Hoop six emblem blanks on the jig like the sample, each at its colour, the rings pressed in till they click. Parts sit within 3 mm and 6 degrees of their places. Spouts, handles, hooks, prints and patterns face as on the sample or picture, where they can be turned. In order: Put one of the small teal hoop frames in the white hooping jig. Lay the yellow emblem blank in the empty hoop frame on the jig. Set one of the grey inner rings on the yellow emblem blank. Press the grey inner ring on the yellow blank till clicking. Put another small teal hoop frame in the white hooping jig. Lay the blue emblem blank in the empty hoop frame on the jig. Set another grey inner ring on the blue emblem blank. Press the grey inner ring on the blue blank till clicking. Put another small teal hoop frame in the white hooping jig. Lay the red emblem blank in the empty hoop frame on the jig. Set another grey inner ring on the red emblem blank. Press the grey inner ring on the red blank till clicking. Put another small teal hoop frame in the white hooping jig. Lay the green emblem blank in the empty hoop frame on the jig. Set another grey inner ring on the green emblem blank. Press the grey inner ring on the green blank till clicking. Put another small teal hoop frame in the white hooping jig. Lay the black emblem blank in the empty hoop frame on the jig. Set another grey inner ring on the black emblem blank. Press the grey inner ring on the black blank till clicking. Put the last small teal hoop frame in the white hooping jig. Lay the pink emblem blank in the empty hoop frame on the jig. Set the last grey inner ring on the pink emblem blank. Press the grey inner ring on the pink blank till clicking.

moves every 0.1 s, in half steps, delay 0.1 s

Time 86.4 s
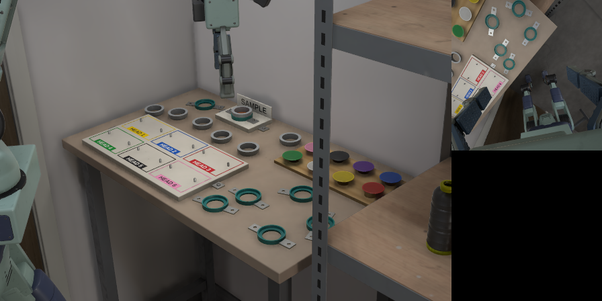C528 R489635574500600500508500400138e402558571

hold
B502500504
B507499514
B515498527
B522498540
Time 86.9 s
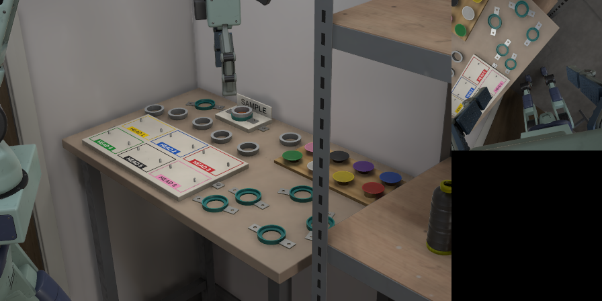C528 R491635578500600500511500401138e403558572

B528498551
B533497562
B537497568
B539497572
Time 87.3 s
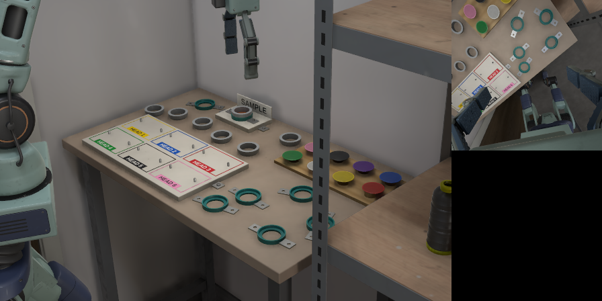C528 R499635599500600500527500404138e413558578

B541497575
B540497573
B538498570
B535498565
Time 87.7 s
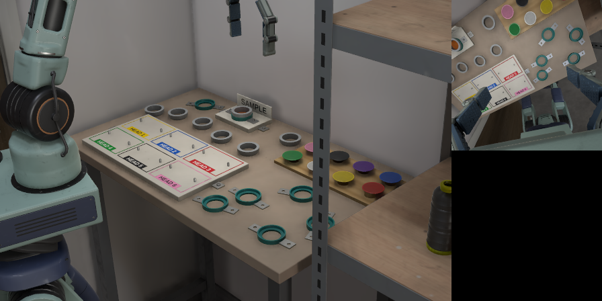C528 R505635629500600500548500412138e425559590

B530498557
B524498545
B518498533
B511499521
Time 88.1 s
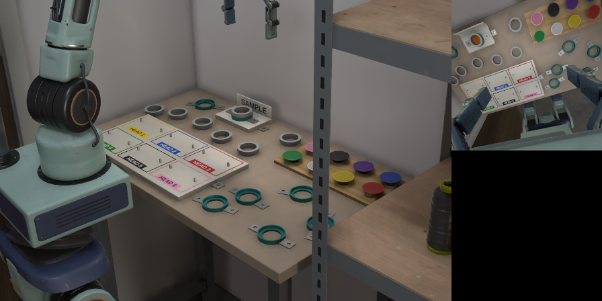C528 R504635652500600500561500421138e432559601

hold
hold
hold
hold
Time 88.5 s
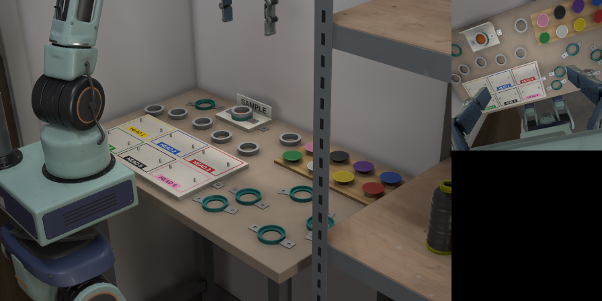C528 R503635655500600500563500423138e433559603

hold
hold
R505522486500498500500
R513548470500494500460
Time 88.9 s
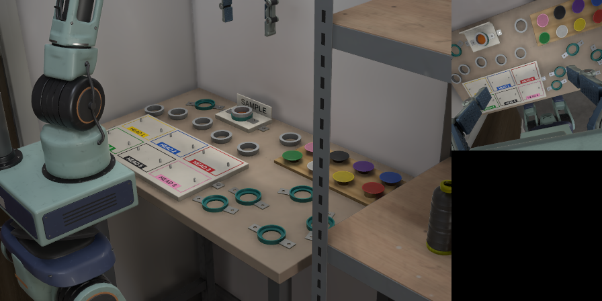C528 R503636655500600500563500423138e433558603

R520564451500492500460
R527568439500490500460
R529568430500490500460
R532568425500490500460
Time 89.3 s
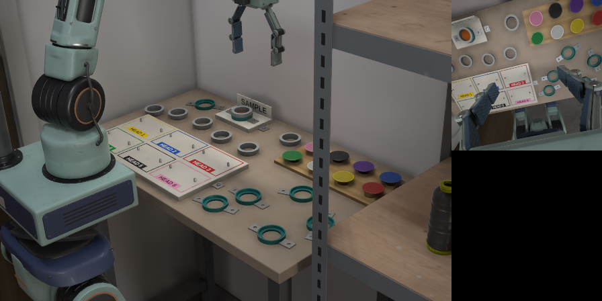C528 R508650643499600500569500427106e435558601

R532564423499490498472
R533562421499490498500
R533560421499490498500
R533560421500490500500
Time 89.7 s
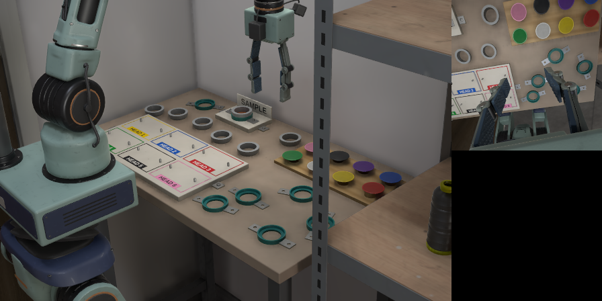C528 R515664627500600500574500433071e439559599

R534558419500490500500
R533558421499490498500
R534558419499490498500
R534558419499490498500
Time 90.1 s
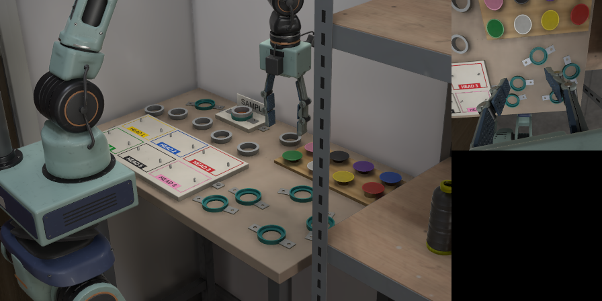C528 R522677609500600501579501439071e447561598

R535558420498490499500
R532560419498488499500
R533560421500488500500e555530488
R531562421500490500500
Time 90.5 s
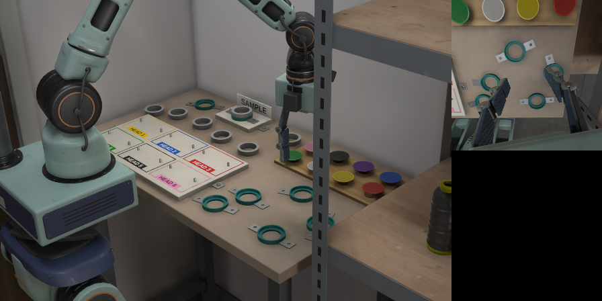C528 R529690592500600500584500446071e458566596

R530566426499490498500
R528568435499490498500
R520562451499492498500
R511552472
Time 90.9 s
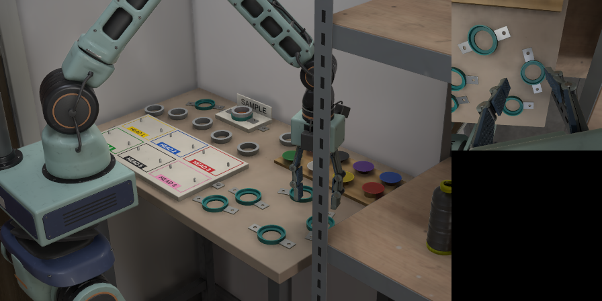C528 R536705577499600500588501452071e471575591

R504528491499498498500
R499510498
R500500500
hold
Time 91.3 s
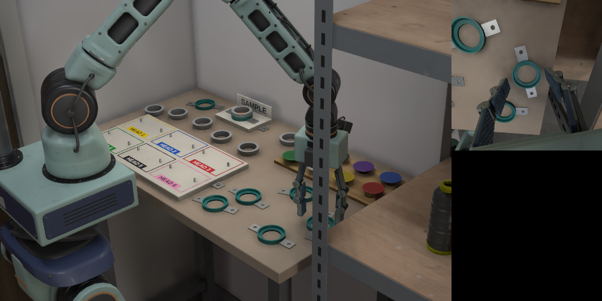C528 R537710574500600500589500454071e476579589

R501500502
R501508502500504500500
R503516503498506501500
R502518501
R501516502
